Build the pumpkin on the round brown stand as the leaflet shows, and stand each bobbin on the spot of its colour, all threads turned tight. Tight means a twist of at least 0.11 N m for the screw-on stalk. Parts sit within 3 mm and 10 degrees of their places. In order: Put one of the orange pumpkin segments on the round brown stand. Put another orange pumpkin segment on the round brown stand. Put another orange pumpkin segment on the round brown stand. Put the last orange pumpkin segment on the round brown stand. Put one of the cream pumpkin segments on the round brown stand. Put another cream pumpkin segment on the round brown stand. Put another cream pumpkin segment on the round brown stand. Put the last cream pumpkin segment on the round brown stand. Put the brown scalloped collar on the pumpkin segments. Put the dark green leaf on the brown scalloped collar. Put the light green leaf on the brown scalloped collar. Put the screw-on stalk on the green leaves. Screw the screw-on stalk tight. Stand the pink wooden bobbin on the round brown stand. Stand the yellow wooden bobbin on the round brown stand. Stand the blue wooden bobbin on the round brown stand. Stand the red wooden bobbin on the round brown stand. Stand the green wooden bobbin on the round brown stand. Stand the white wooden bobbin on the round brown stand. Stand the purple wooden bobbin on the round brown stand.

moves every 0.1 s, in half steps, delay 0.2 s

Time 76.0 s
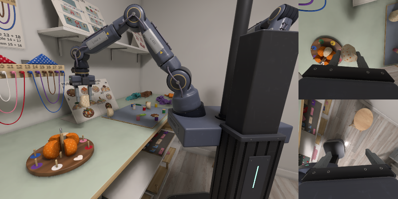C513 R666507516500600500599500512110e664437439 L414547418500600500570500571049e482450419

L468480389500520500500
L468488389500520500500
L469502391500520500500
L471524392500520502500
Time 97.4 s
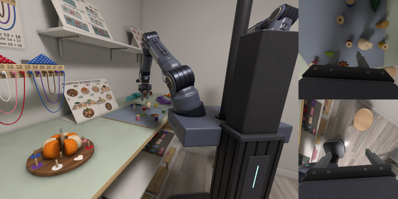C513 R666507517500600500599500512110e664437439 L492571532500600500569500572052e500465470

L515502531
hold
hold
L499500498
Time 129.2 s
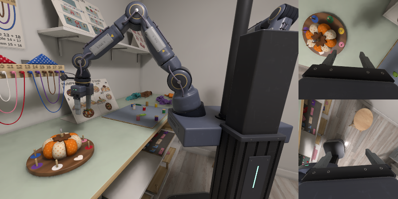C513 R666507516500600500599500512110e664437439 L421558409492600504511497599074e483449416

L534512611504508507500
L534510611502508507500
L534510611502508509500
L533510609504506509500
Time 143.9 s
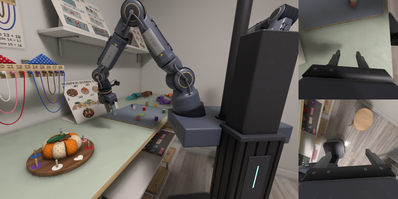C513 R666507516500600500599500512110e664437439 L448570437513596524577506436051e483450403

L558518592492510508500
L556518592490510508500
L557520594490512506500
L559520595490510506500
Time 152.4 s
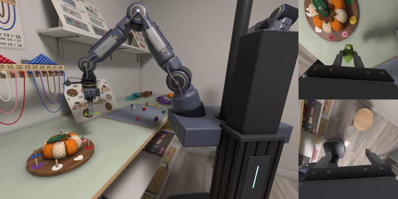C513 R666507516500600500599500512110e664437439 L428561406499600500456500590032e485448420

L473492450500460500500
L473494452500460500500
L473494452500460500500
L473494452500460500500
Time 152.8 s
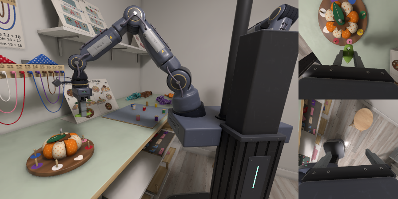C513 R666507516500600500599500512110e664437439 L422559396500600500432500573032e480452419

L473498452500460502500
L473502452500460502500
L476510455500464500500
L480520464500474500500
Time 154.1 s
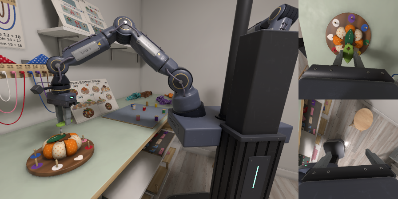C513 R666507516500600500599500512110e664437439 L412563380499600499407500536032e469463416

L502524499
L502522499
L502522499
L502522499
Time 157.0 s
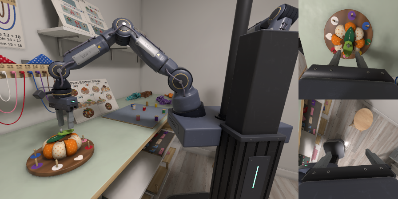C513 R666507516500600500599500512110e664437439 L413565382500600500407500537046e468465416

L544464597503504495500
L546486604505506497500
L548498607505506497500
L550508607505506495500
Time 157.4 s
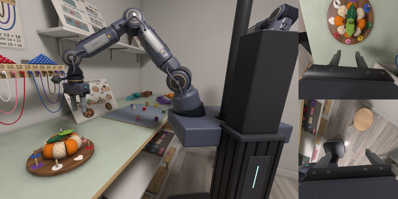C513 R666507516500600500599500512110e664437439 L421554400502600503408501540046e479453421

L546512604505504495500
L546514604505504497500
L548514607505506497500
L548514607505506495500
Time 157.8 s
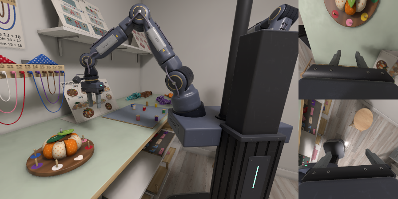C513 R666507516500600500599500512110e664437439 L431556422505600506410502543046e487447425

L546514604507506496500
L546514604
L548512607505504497500
L548514607505506497500
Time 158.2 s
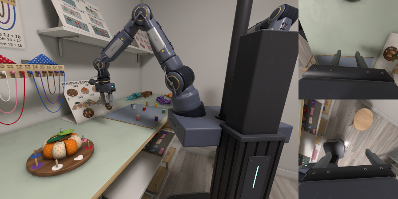C513 R666507517500600500599500512110e664437439 L440559444507599509412502547046e490446429

L548514605507506496500
L546514604507506496500
L546512604507504498500
L547514608505504497500
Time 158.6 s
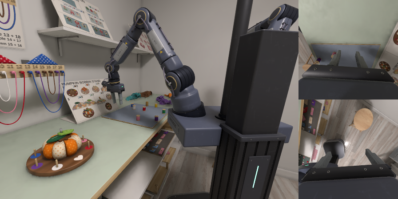C513 R666507517500600500599500512110e664437439 L450562466510599512413503550046e492447435

L546512606505504497500
L546514606507506498500
L546512604507506498500
L548514605507506498500
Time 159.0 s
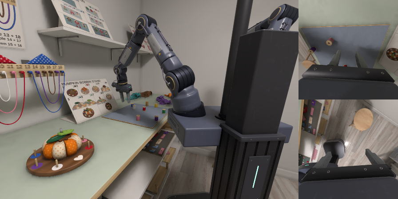C513 R666507517500600500599500512110e664437439 L459565488513598515415503553046e493450445

L545512604505504497500
L546514604507504498500
L546512604507506498500
L546514604507506498500
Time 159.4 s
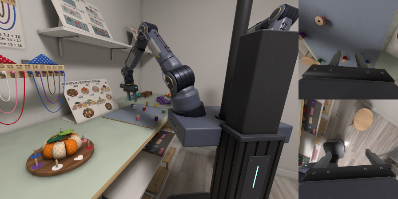C513 R666507517500600500599500512110e664437439 L469568510515597518417503556046e495455456

L546512604507504498500
L548514607507504498500
L546512606507504498500
L546514606507506498500
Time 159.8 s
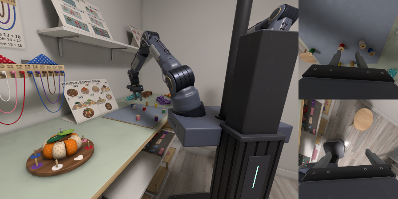C513 R666507517500600500599500512110e664437439 L478572532518596521419502559046e499463467

L546514606507506498500
L546514604506504499500
L544512599506504499500
L537508583504504499500
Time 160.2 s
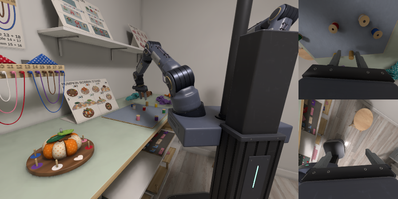C513 R666507517500600500599500512110e664437439 L488575554521595524422501562046e503474479

L524506560505502497500
L513502532
L504500509
hold
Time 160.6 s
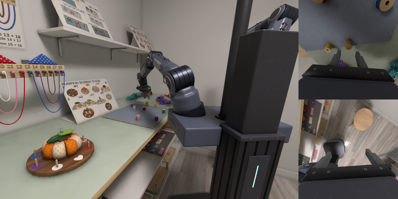C513 R666507517500600500599500512110e664437439 L495577570522594526423501564046e508487487

hold
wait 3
L499498496
hold
hold
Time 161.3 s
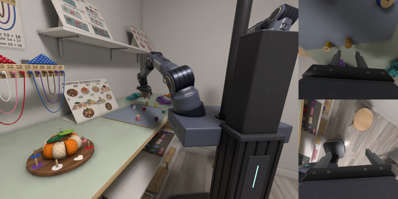C513 R666507517500600500599500512110e664437439 L495577570522594527423500564046e508489488

hold
L501518496500500502496
L501538496
L501550496
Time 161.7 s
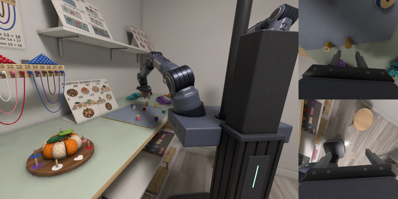C513 R666507517500600500599500512110e664437439 L495577570522594527423500564046e508488488

L501550496
L499544498
L499534498
L500516498
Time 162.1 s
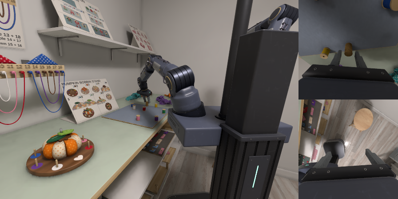C513 R666507517500600500599500512110e664437439 L495587569521594526423500564042e507494489

hold
L500498498
hold
L499498498500502500460
L499498498500502500460
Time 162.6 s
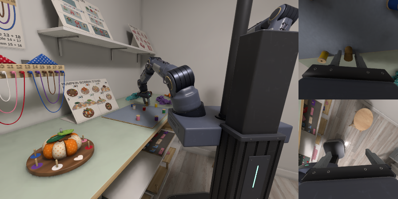C513 R666507516500600500599500512110e664437439 L495591569521594526423500564042e507497490

L500498498500500500460
hold
L500498498500500500460
hold
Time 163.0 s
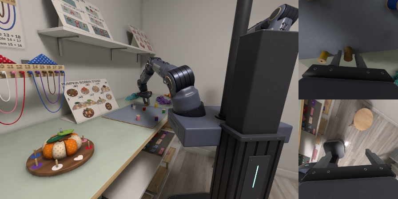C513 R666507517500600500599500512110e664437439 L495591569522594526423500564041e507497490

L498494493
L491476479500496500500
L483458459502490500500
L472450431502484500500
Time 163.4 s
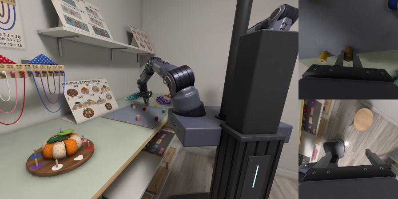C513 R666507517500600500599500512110e664437439 L495591569522594526423500564025e507497490

L463458408500478500500
L455466398498476500500
L454472394498476500500
L454478394498476500500
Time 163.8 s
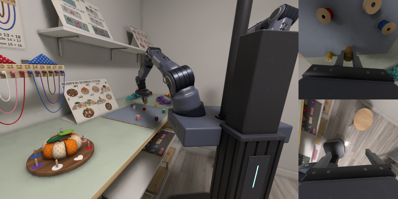C513 R666507516500600500599500512110e664437439 L489582557518594529417499556025e504480483

L454480392500474500500
L453480392500474500500
L454480392500476500500
L454482392498476500500
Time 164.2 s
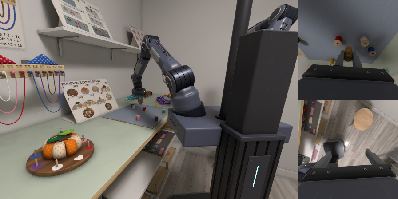C513 R666507517500600500599500512110e664437439 L480578536513594532408499540025e499465470

L454482392498476500500
L453482392500474500500
L454482394500476500500
L454480392500474500500
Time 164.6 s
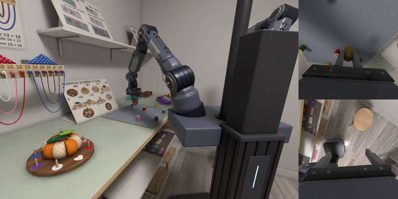C513 R666507517500600500599500512110e664437439 L470574514507594533403499523025e495456457

L456480394498476500500
L456482394498476500500e490478434
L454482394500476500500e491480436
L453482390500474500500e496482439
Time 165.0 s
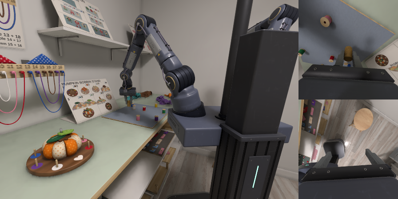C513 R666507516500600500599500512110e664437439 L461570492501594534400499505025e492449443

L456482394500476500500
L456482392500476500500
L454480392500474500500
L453482390500474500500
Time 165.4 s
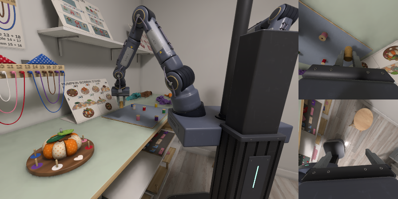C513 R666507516500600500599500512110e664437439 L451567470495594534401500488025e491446430

L454482392500476500500
L454482392500476500500
L454482394500476500500
L454482394500476500500
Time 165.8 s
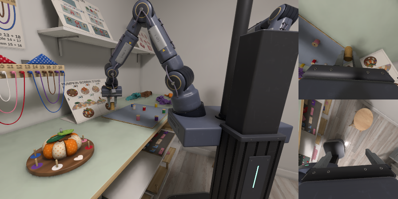C513 R666507517500600500599500512110e664437439 L442563448489594533405500470025e492444422

L455482390498474500500
L456482392498474500500
L454482392500474500500
L453480390500476500500
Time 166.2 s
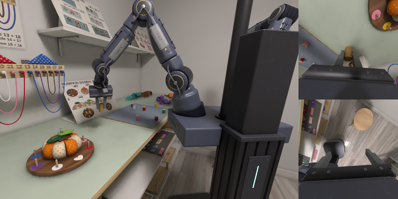C513 R666507516500600500599500512110e664437439 L432559427484594530411500454025e491444419

L453482390500476500500
L455484388500474502500
L457488391500474502500
L456494392500476502500
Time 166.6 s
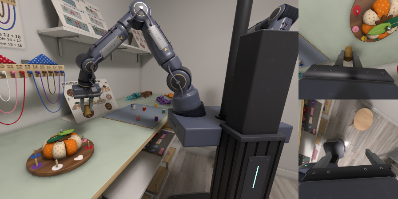C513 R666507516500600500599500512110e664437439 L423556404480594527421500439025e485448417

L459504399500478500500
L468518420500482500500
L479526450500490500500
L490518475500496502500
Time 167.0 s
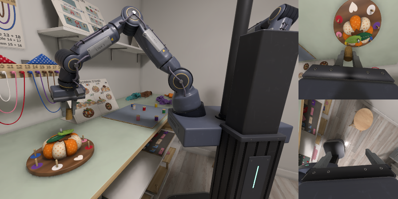C513 R666507516500600500599500512110e664437439 L413555383475594523432500426025e476456413

hold
hold
hold
hold
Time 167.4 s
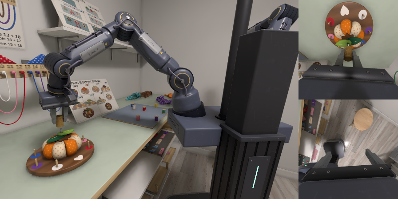C513 R666507516500600500599500512110e664437439 L410558376473594522436500423025e471461410

hold
L502500500
L501500502
hold
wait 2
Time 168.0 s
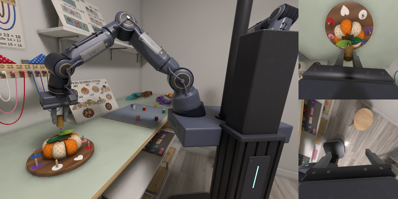C513 R666507516500600500599500512110e664437439 L410559376473594522436500423025e471461410

L500504500
L500510502500498500500
L500518502
L502524500
L502526499
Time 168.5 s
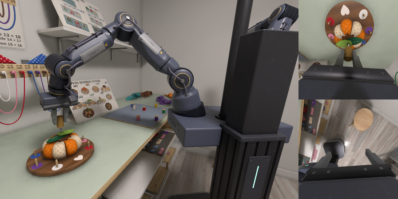C513 R666507516500600500599500512110e664437439 L410560376473594522436500423025e471461411

L502526500
L500516500
hold
L502502500
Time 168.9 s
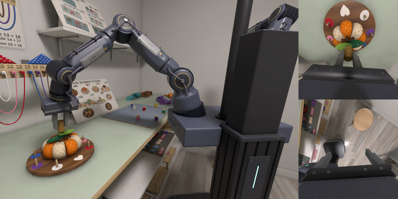C513 R666507516500600500599500512110e664437439 L410565376473594521437499423025e469463410

hold
L502502500500500500511
hold
hold
hold
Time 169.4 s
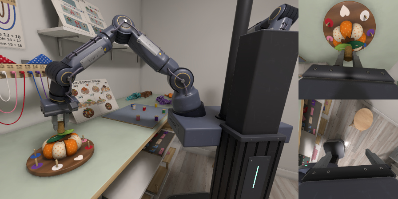C513 R666507516500600500599500512110e664437439 L410565376473594522437500423025e468464410

L500498500499500498500
L502498499492500490500
L502498499484502482500
L502500499481502477500
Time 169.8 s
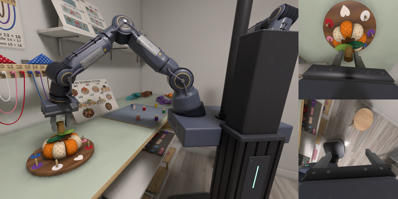C513 R666507516500600500599500512110e664437439 L410566376474594521437500423036e468464410

L503500497480500474500
L505498495478498474500
L505496497479500476500
L502496499487500486500
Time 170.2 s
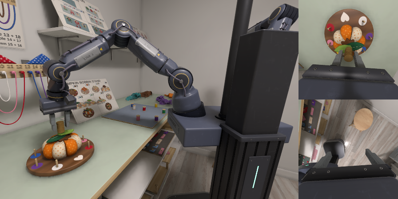C513 R666507516500600500599500512110e664437439 L410566376489599510436500423036e466467416

L502498499495500495500
hold
hold
L500498498500500500464
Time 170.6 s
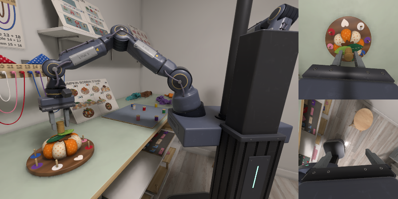C513 R666507516500600500599500512110e664437439 L411565376500600500436500423036e464471420

hold
hold
hold
hold
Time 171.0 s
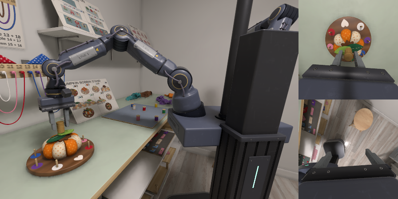C513 R666507516500600500599500512110e664437439 L411565376500600500436500423036e464471420

hold
L502500500500508500500
L504500501502544500500
L504500499502584500500
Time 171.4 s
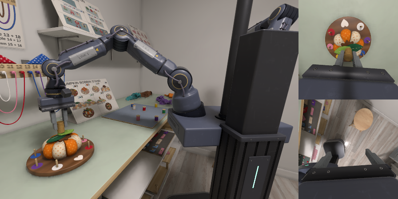C513 R666507516500600500599500512110e664437439 L411565376500600500436500423025e464471420

L502500499500606500500
L502500499500608500500
L502500499500612500500
L502500499500610500500
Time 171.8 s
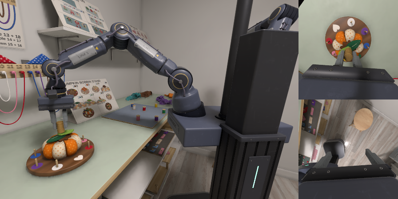C513 R666507516500600500599500512110e664437439 L411565376500600500405500470025e465469418

L502500499500610500500
L500500498500612500500
L500500498500610500500
L500500500500608500500
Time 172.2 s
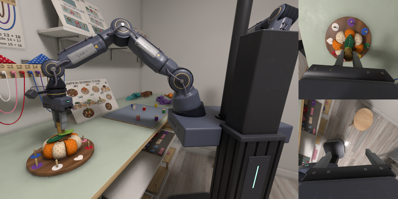C513 R666507516500600500599500512110e664437439 L411565376500600500412500547025e467466413

L500500500500612500500
L500500500500612500500
L500500500500610500500
L498500500500612500500
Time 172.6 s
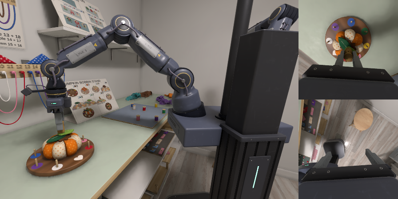C513 R666507516500600500599500512110e664437439 L411565376500600500469500595025e468464409

L498500501500612500500
L500500502500608500500
L500500502500608500500
L500500502500610500500
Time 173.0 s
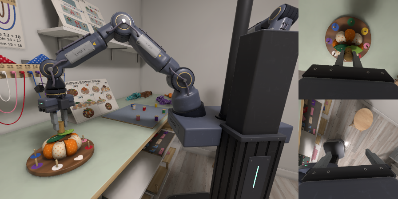C513 R666507516500600500599500512110e664437439 L411566375500600500546500589025e469463404

L500500502500612500500
L499500504500608500500
L499500504500610500500
L501500504500610500500
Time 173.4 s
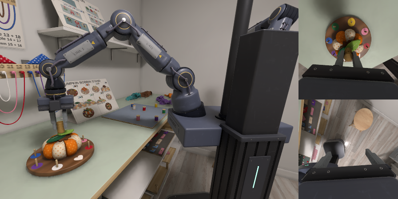C513 R666507516500600500599500512110e664437439 L411566375500600500595500531025e471463400

L501500504502610500500
L501500504502602500500
L501500502500566500500
L501500502500526500500
